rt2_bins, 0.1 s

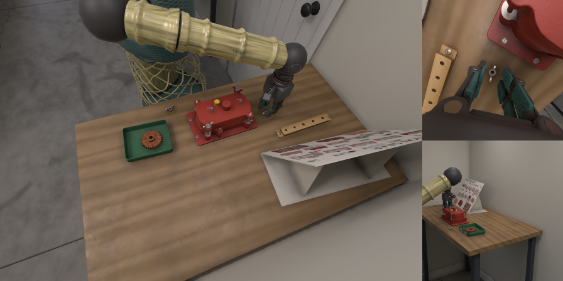R 799 -130 43, 0 1 -100, -97 25 0, 34. Base. Camera 941 -649 672, -29 36 -88, 74 67 4

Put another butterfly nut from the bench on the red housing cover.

0 128 128 122 128 128 128 178 128 128 128
